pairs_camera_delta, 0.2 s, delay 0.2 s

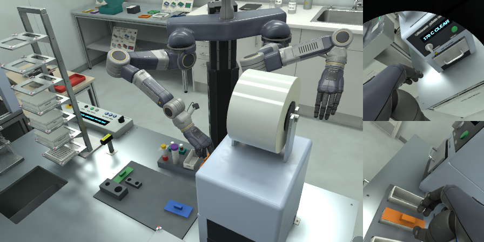R 93 144 1196, 12 83 54, 78 26 -57, 25, tips 15 27 124, 24 67 126, 7 67 125, -10 40 66, -21 39 60. L 499 -51 1048, 8 82 57, 47 -53 70, 96, tips 15 12 123, 21 -106 124, 4 -106 125, -13 -107 122, -28 -104 102. Base. Camera 898, -8 -82 -57

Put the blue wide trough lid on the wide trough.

R: position x=-23 y=+23 z=-35 rotation rx=+1.7 ry=+13.4 rz=+10.1 grip=-1 thumb thumb_x=+0 thumb_y=+0 thumb_z=+0 index index_x=+0 index_y=+0 index_z=+0 middle middle_x=+0 middle_y=+0 middle_z=+0 ring ring_x=+0 ring_y=+0 ring_z=+0 little little_x=+0 little_y=+0 little_z=+0 | L: position x=+0 y=+0 z=+0 | base forward=+0 left=+0 turn_left=+0.0
